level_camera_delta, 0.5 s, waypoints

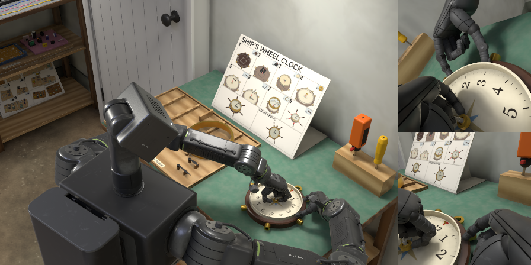R 309 1221 1151, -60 74 30, 44 -1 90, 41, tips 16 2 104, 15 75 106, 5 37 61, -8 34 54, -18 33 49. L 228 1237 1187, -2 100 0, -99 -2 -11, 10, tips 14 -23 90, 15 -55 90, 5 -36 61, -8 -33 54, -18 -33 49. Base. Camera 2054, 0 63 78, 100 1 0

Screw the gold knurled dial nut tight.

R499507500499500500498t496502500i497500500m500500500r500500501l501500501 L501499502501400497495t501497500i500504501m500500502r500500501l500500501 B500500500
